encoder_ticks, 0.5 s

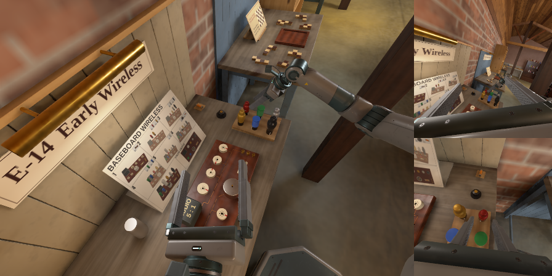R joints 27 46 -9 90 -128 78 -5, 700 -505 111, 53 11 -84, 21 -98 0, 53. L joints 47 49 -47 142 39 -36 -121, 533 33 416, 54 -84 -7, -76 -52 40, 128. Torso joints 829. Base. Camera 405 170 800, 41 -43 -81, -78 -62 -7
2359,2571,1950,3069,589,2938,1988,53,2587,2607,1513,3660,2495,1634,672,128,829,0,0,2048

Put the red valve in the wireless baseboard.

2408,2511,1897,2929,564,2858,1902,53,2587,2608,1513,3661,2495,1635,672,128,829,0,0,2048
